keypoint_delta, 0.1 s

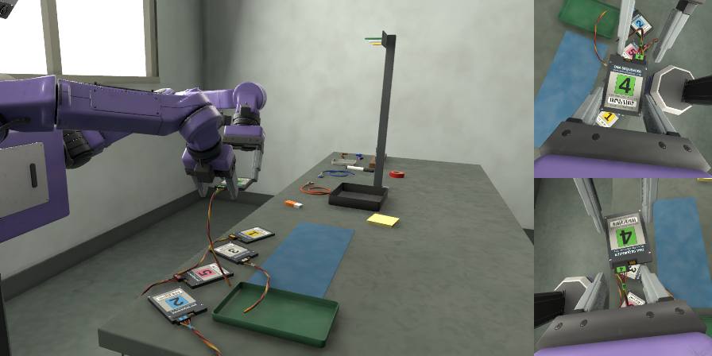R -100 242 865, 13 81 57, 98 -1 -21, 60. L -62 229 960, -10 87 -49, -98 0 20, 69. Camera 409, 1 24 97, 100 -3 0

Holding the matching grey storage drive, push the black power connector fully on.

R499485495500500501500500500 L504507524518501491500501506
